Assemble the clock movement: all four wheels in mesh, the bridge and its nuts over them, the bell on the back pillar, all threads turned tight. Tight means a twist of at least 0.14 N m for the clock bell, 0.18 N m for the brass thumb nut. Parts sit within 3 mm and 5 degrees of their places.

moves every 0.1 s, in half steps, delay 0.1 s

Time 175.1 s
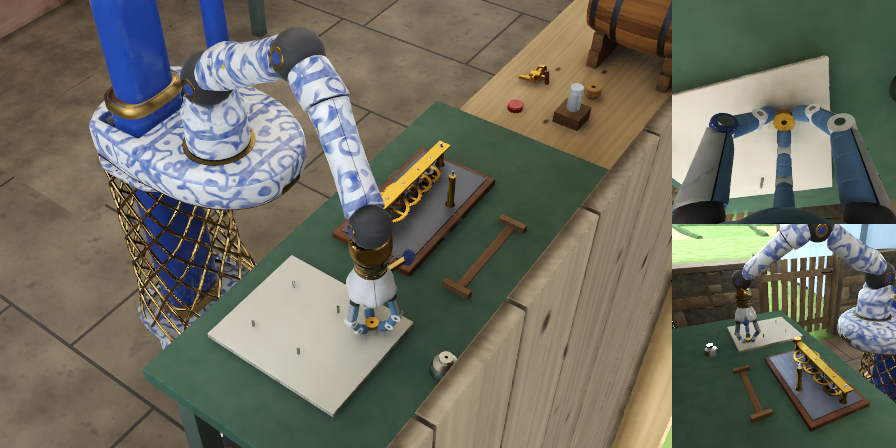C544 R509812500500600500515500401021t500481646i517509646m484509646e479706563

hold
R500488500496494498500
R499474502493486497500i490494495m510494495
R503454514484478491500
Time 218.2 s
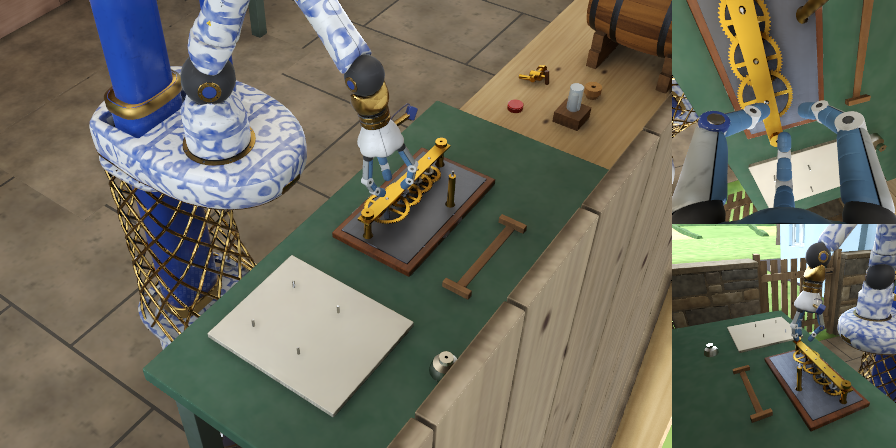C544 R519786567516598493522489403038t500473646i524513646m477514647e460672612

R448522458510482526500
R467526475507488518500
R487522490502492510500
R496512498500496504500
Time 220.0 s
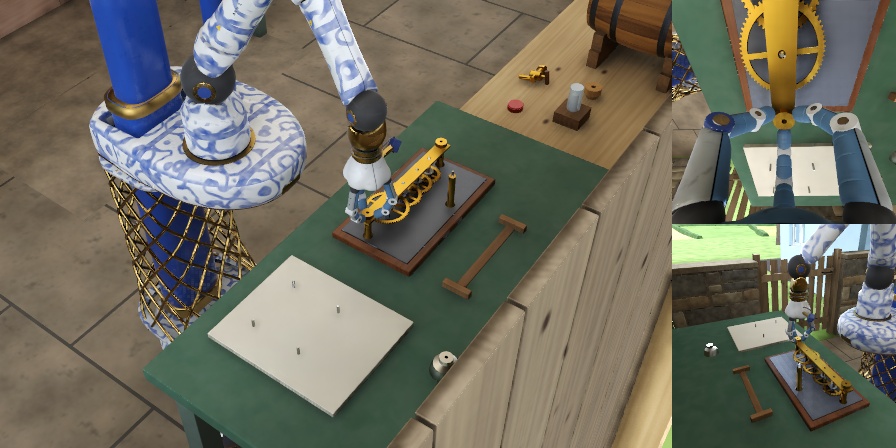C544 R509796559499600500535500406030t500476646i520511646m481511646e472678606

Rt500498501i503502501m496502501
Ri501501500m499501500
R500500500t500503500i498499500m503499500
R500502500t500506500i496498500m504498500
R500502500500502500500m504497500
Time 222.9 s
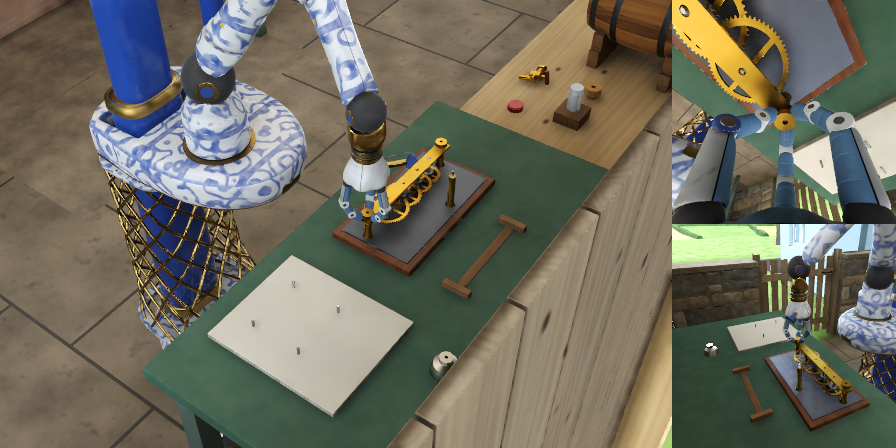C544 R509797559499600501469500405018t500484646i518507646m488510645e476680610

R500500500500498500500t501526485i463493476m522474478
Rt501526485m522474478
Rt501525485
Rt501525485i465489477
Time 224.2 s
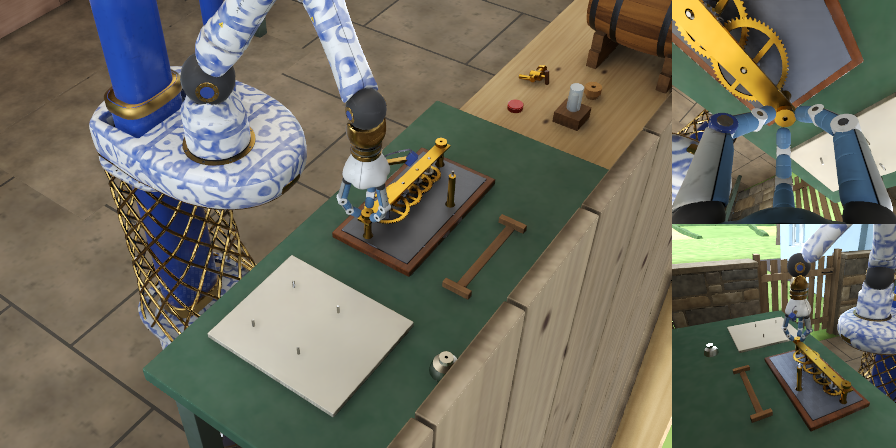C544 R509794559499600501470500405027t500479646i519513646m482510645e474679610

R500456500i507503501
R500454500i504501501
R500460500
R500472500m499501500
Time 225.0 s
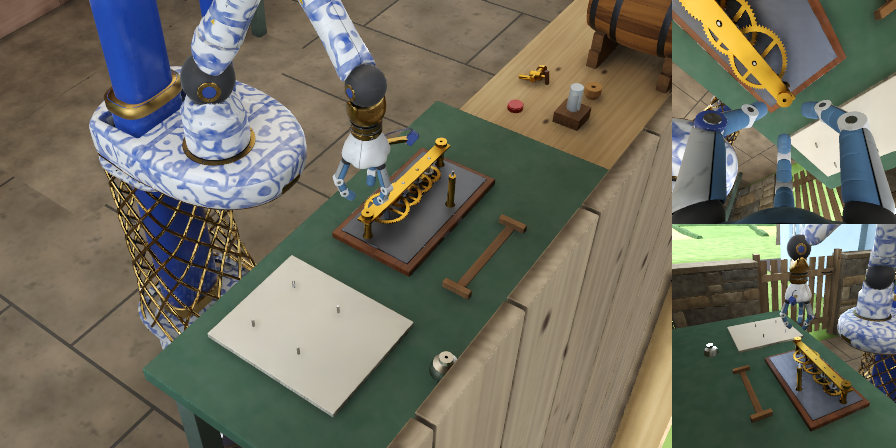C544 R509782559499600501470501405044t500470646i526516647m474515647e467675612

hold
B501499500
B507495500
B517488500
B527482500
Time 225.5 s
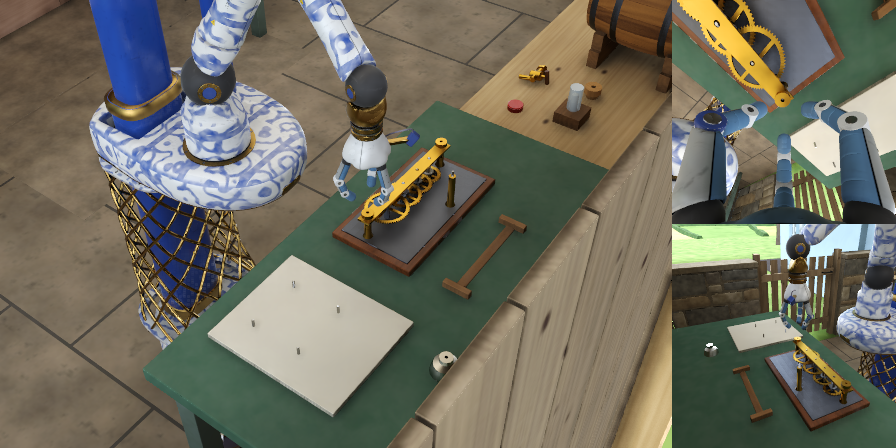C544 R509782557499600501470500405044t500470646i526516647m474515647e467675611

B532478500
B531479500
B525483500
B516489500
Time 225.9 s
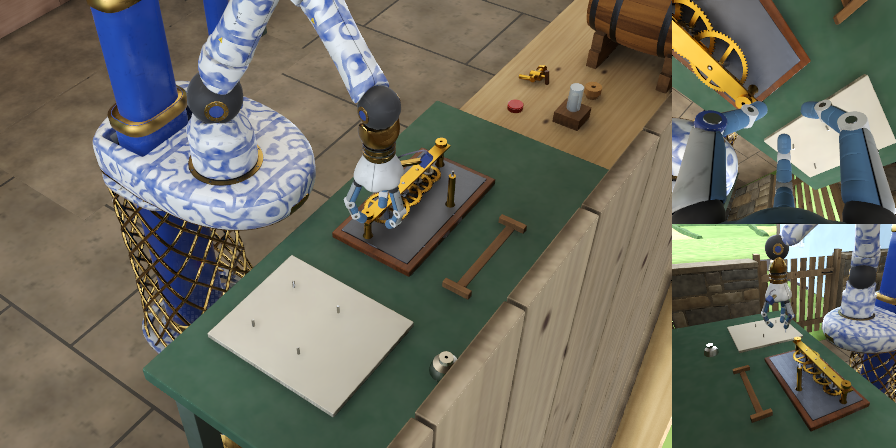C544 R515782540499600501470501405044t500470646i526516647m474515647e473675593

hold
hold
hold
hold
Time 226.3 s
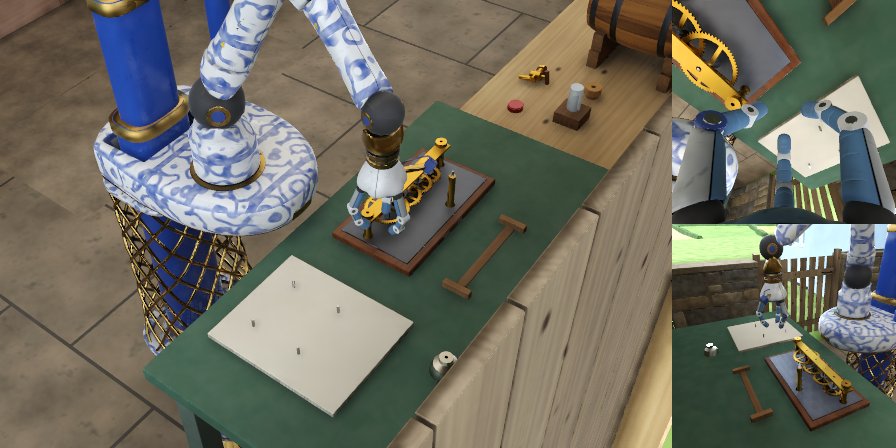C544 R515782539499600501470500405044t500470646i526516647m474515647e473675592

hold
hold
R502500494497496497500
R505502485493490491500
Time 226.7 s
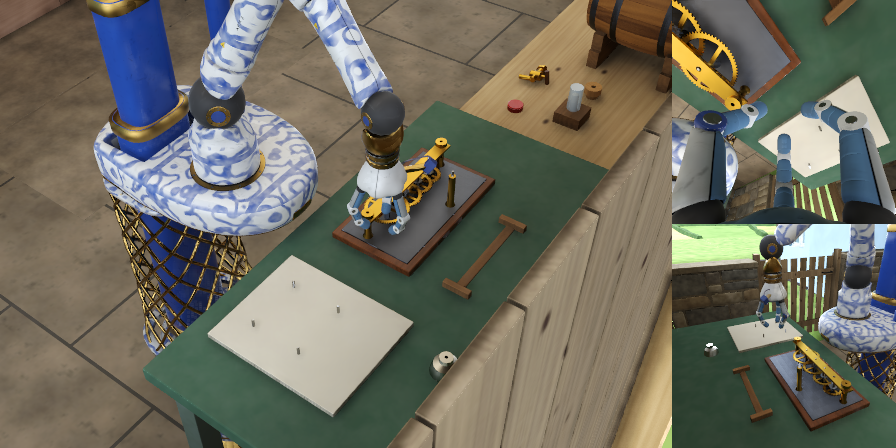C544 R515782538500600500471500404044t500470646i526516647m474515647e473675591

R507502475490488487500
R511504464486486483500
R516508453479484478500
R521510442474484474500
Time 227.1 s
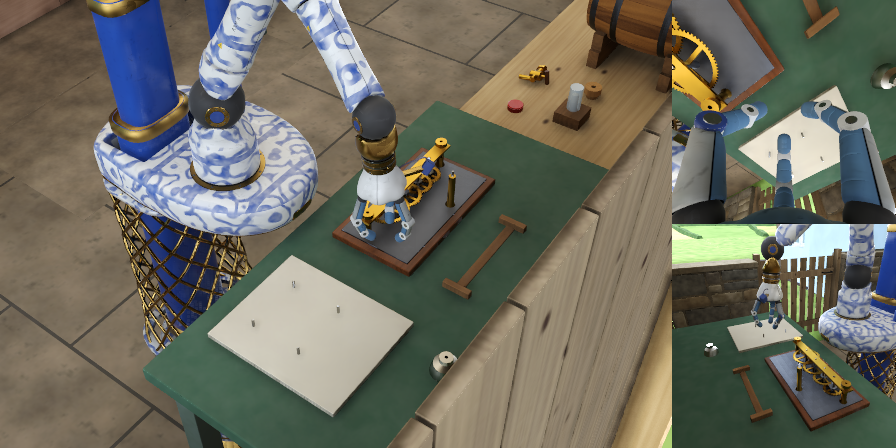C544 R518783532511599492479495402044t500470646i526516647m474515647e471674590

R524510434465484470500
R522510433460486467500
R512506453469492476500
R506500472481496488500
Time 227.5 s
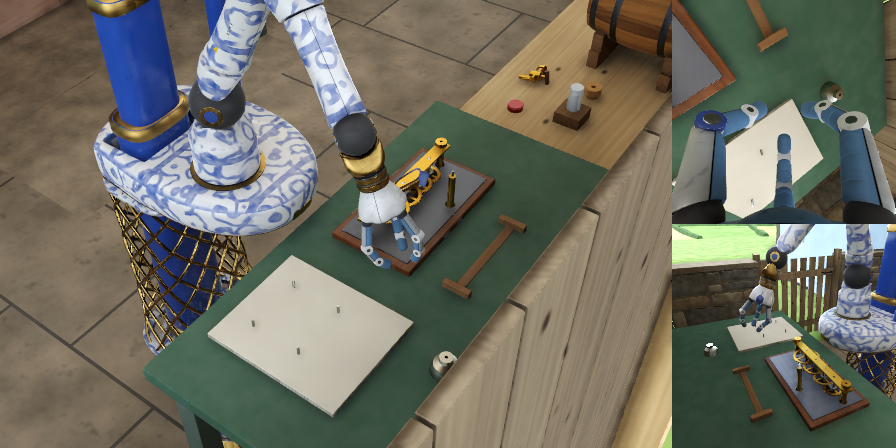C544 R523785518534590471487474404044t500470646i526516647m474515647e467673583

R507500483488496493500
R506502485490496493500
R502504486490498493500
R501508487492498494500
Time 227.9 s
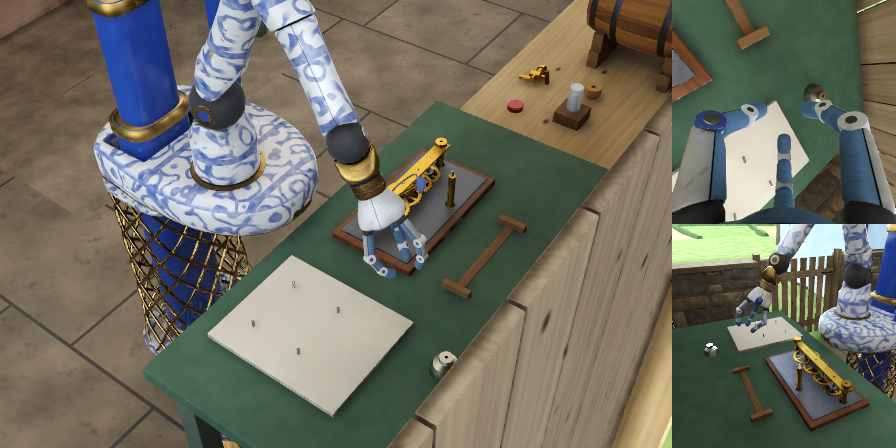C544 R525786513540584463487465407044t500470646i526516647m474515647e462673575

R504502486490496493500e454504436
R505498485490496493500e454506441
R507496483490496493500e462508451
R512496481493496495500e484510467
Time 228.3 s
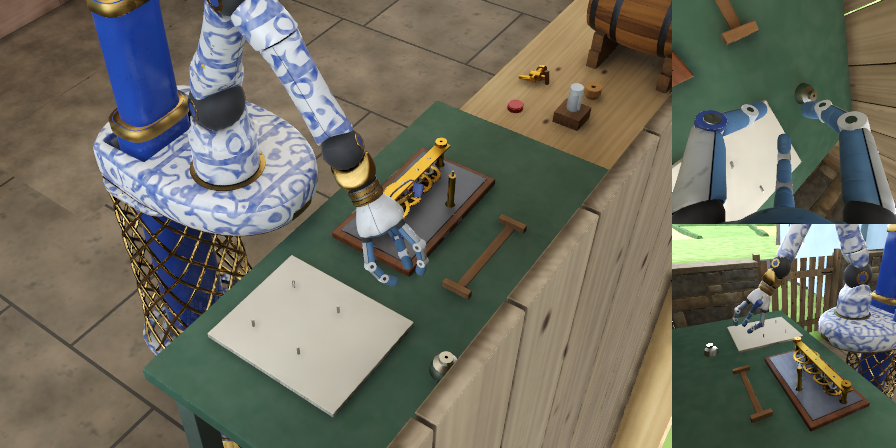C544 R525787509544579458488459410044t500470646i526516647m474515647e454674563

R514502473499496502500e518506495
R514506469502494510500
R514508467503494512500
R517504461503494512500
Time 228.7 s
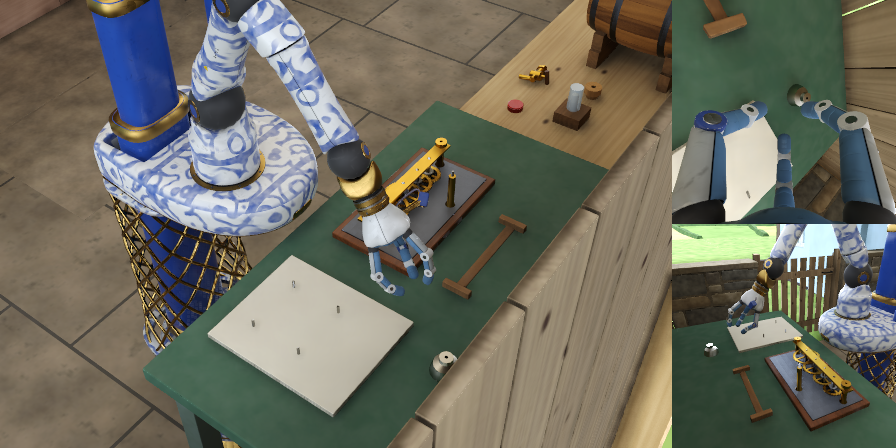C544 R528788503542582460494459409044t500470646i526516647m474515647e463676565

R521502452506492516500
R522502444509490524500
R523506436513490530500
R525510428519490532500
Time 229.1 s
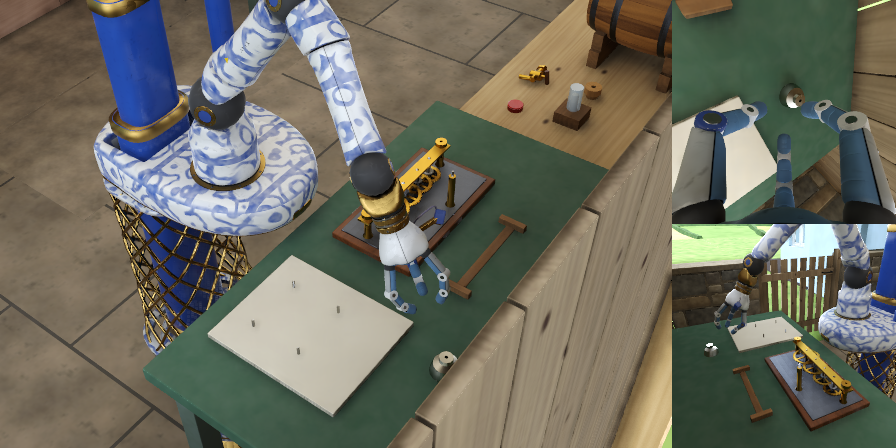C544 R533789492530590470507466406044t500470646i526516647m474515647e484686570

R526514426525488533500
R524518434528486532500
R519522447527486529500
R515526465526488525500
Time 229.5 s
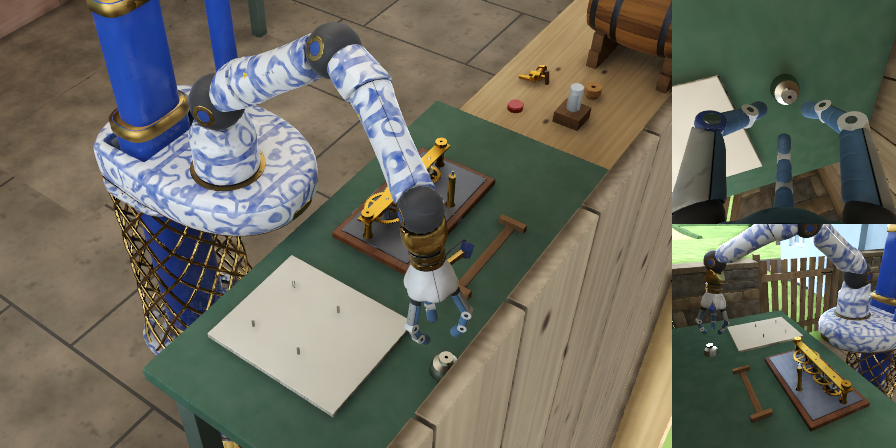C544 R537792480510599488521486403045t500470646i526516647m474515647e495702559

R510524482520490515500
R503516493510494507500
R503508499
hold
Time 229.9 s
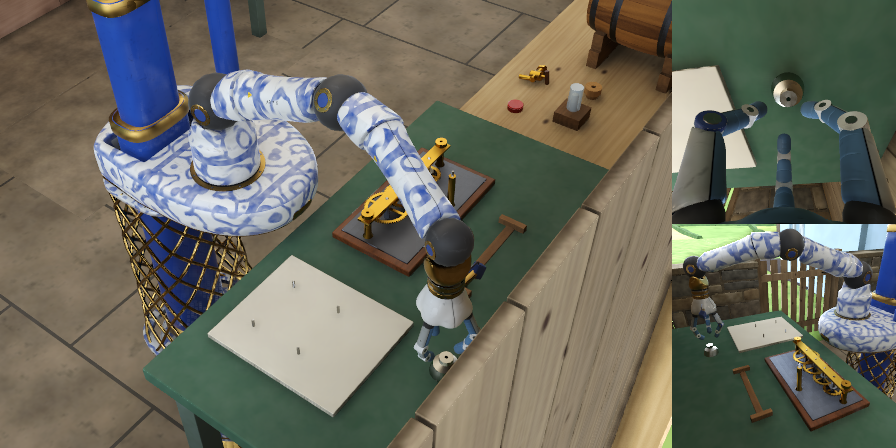C544 R538797477500600500527500404045t500470646i526516647m474515647e497719545

hold
R500498500500500500500
hold
R500500500
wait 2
R504508502t500504500i496497500m504497500
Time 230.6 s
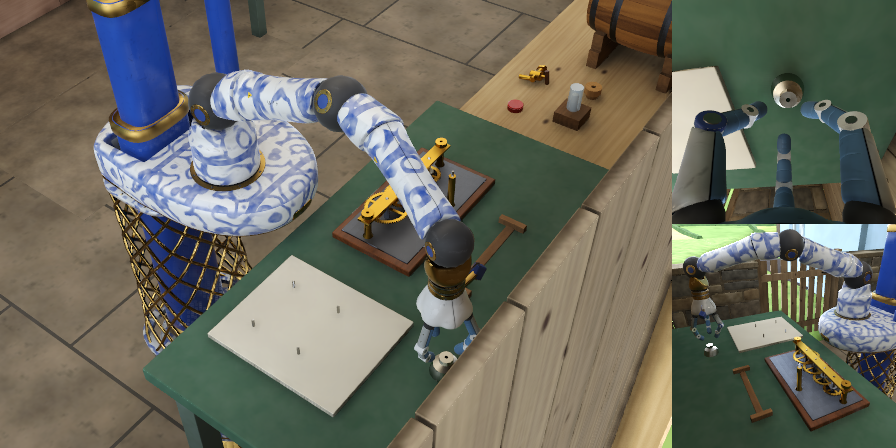C544 R538798477500600500527500404045t500470646i526516647m474515647e497719545

R510516502
R512530503t500504500
R510542502t500503499i495497498m504498498
R506538501t500509497i488493495m512494495
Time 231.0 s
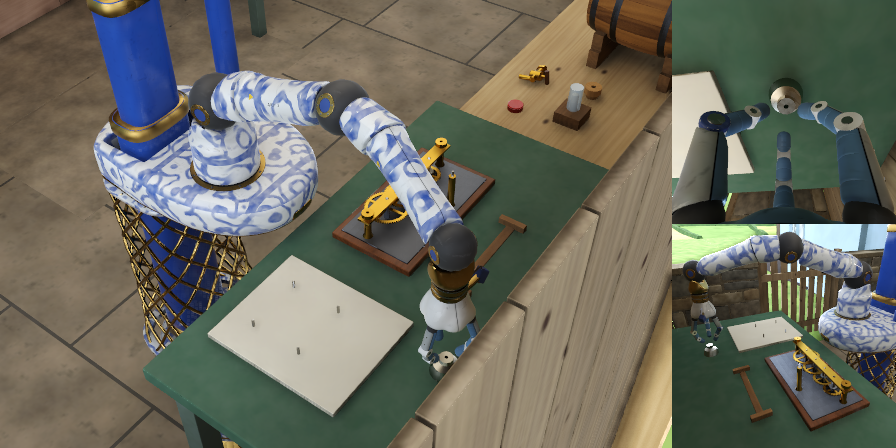C544 R540803477500600500527500404036t500474646i522513647m478513646e499723544

R502530501t500501500i498498499m502499499
R500516500t500504499i494497498m506497498
R500508500t500496502i507504503m494503503
R500504500i507504503
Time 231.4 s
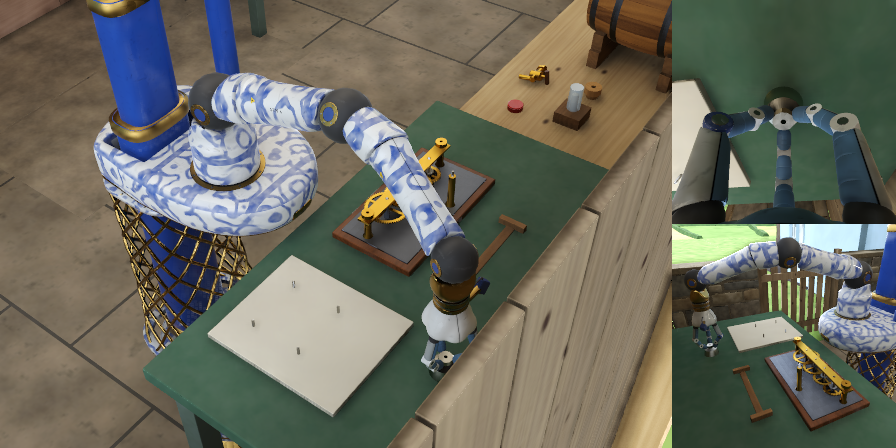C544 R541808477500600500527500404023t500478645i516510644m484510644e499725544

Rm494503503
Ri502501501m498501501
Ri499500500
Rt500503500i496498499m503498500
Rt500505500i494497499m505497500
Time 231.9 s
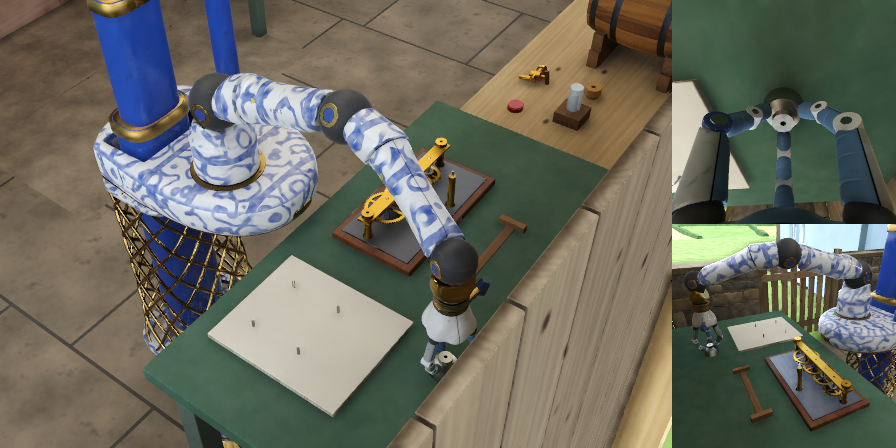C544 R541808477500600500527500404034t500475647i522513647m478512647e499725544

Rt500505500i495497500m505497500
Rt500505500i496497500m505497500
Rt500500499i496497500m505497500
Rt500499500i495497500m501500500
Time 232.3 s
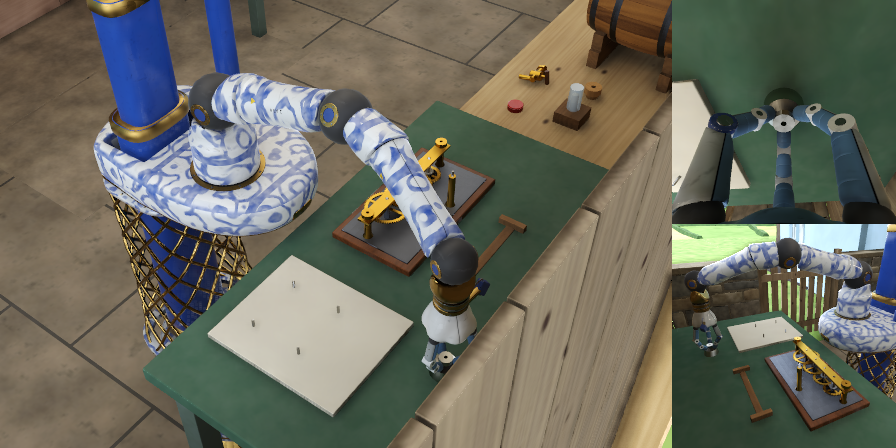C544 R541808477500600500527500404023t500480647i517510647m484509648e499725544

Rt500506498i494496497m507496496
Rt500511496i488493493m513493493
Rt500515494i483491490m518490490
hold
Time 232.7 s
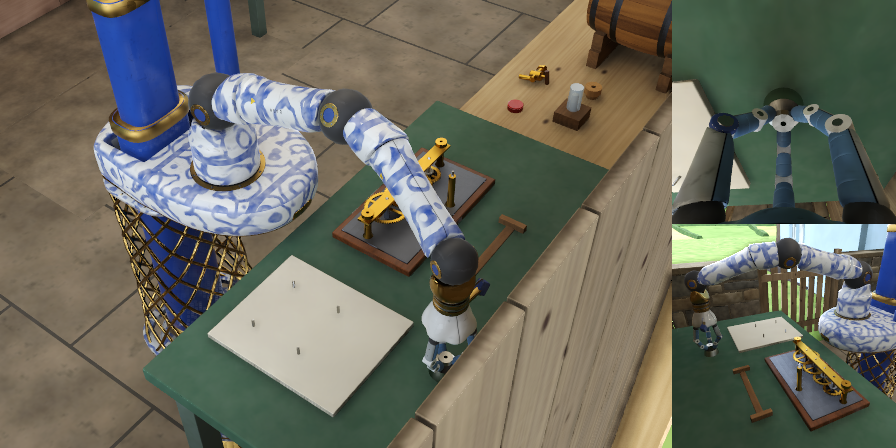C544 R541808477500600500527500404020t500481646i515509647m485509647e499725544

Rt500513494
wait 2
R500490500500498500500
R499480502497494497500
R500468515491492492500
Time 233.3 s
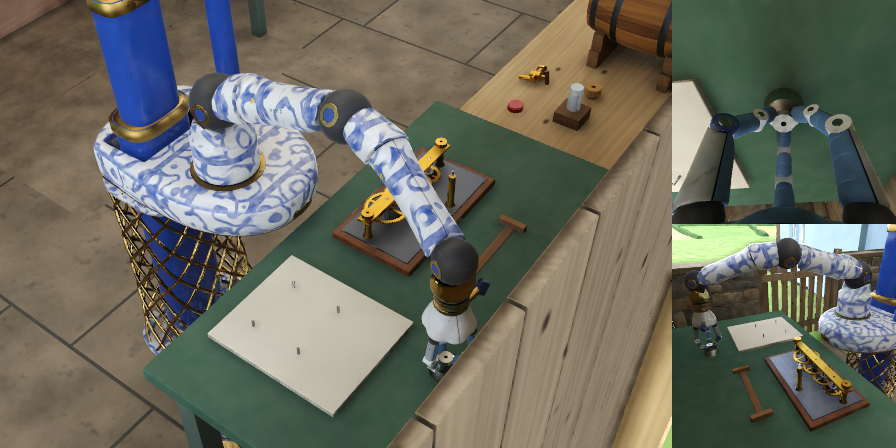C544 R541807477500600500529500404019t500482646i515509647m485509647e499723544

R503460534484492487500
R506458557479490482500e496400585
R506464572478488480500e485400594
R507468584477488477500e469402587
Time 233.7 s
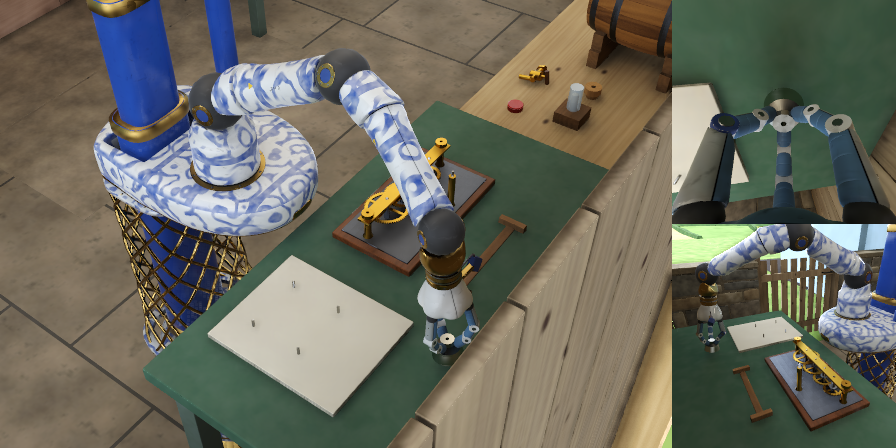C544 R542799486513598488535484408019t500482646i515509647m485509647e497703561

R506472587477488477500
R505474589478488475500
R505476589480488476500
R504478587482486477500
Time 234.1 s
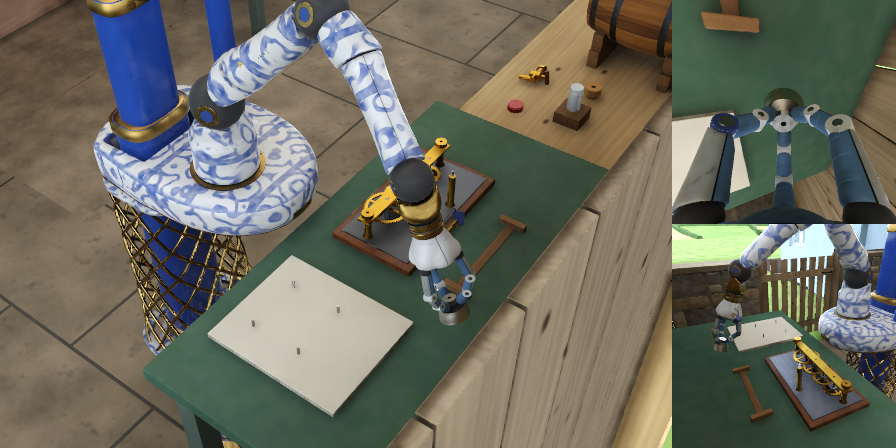C544 R544794502531592475537464414019t500482646i515509647m485509647e489688572

R506478581484486478500
R504480571488488482500
R503480563491490485500
R507480555495490487500t500513494i484492491m517491491
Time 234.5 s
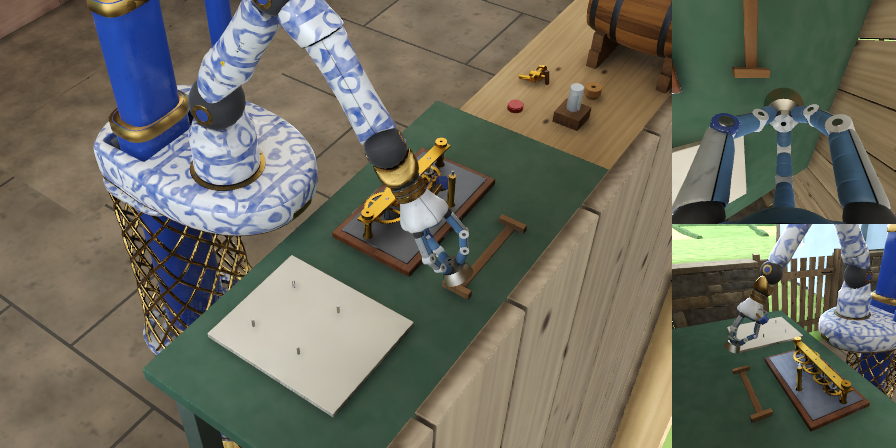C544 R546789521549581467538447424019t500482646i515509647m485509647e467676568

R509482550501490494500
R509486545506490502500
R508490543508492508500
R507488540508494508500
